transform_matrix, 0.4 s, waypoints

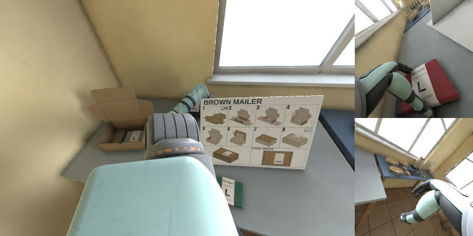R 445 -185 296, 14 21 -97, 96 22 18, 53, tips 13 7 105, 17 72 105, 3 72 105. L 306 628 11, 1 -8 -100, -100 -4 -1, 81, tips 12 15 101, 18 -92 103, 4 -93 104. Base. Head 83 44. Camera 62 82 578, 0 71 -71, 99 -12 -12
right matrix: -0.256 0.957 0.137 0.445 0.951 0.224 0.213 -0.185 0.174 0.185 -0.967 0.296; gripper: 0.053; thumb: 0.013 0.007 0.105; index: 0.017 0.072 0.105; middle: 0.003 0.072 0.105
left matrix: 0.041 -0.999 0.008 0.306 -0.996 -0.041 -0.082 0.628 0.083 -0.005 -0.997 0.011; gripper: 0.081; thumb: 0.012 0.015 0.101; index: 0.018 -0.092 0.103; middle: 0.004 -0.093 0.104
base: 0.000 0.000 0.000
head: 1.449 0.776

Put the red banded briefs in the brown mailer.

right matrix: -0.257 0.957 0.138 0.445 0.951 0.224 0.214 -0.185 0.173 0.186 -0.967 0.296; thumb: 0.013 0.006 0.104
left matrix: 0.042 -0.999 -0.002 0.306 -0.995 -0.041 -0.090 0.629 0.090 0.006 -0.996 0.012; gripper: 0.059; thumb: 0.013 -0.008 0.105; index: 0.017 -0.077 0.107; middle: 0.004 -0.085 0.105
